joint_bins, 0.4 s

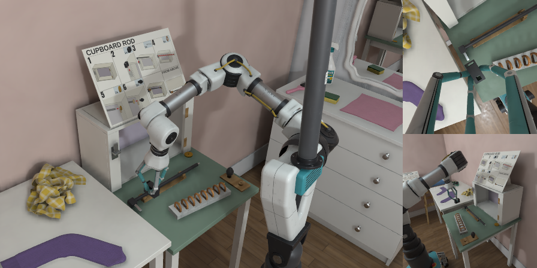R joints 119 5 -110 94 -83 72 60, 507 126 153, 24 -2 -97, -87 -44 -21, 17, tips 0 -5 199, 28 17 202, -6 5 199. Torso joints 264. Base. Camera -282 939 1133, 49 -68 -54, -79 -61 7

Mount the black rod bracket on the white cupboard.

135 128 139 82 144 150 82 4 128 128 128 128 128 128 128 128 128 128 128 128 128
